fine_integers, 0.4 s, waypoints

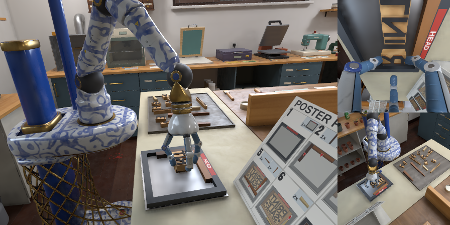R 387 -361 71, 1 -26 -96, 90 -42 12, 54, tips 0 -37 146, 31 18 146, -29 17 145. Base. Camera 298 -879 452, 8 92 -39, 99 -11 -4
38737,-36132,7072,24592,15438,-1958,5432,0,-3656,14647,3088,1804,14634,-2866,1669,14539,0,0,0

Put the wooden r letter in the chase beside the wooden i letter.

38984,-36118,4911,24331,15824,-1903,5056,0,-3450,14606,2908,1522,14576,-2873,1674,14534,4,-4,0
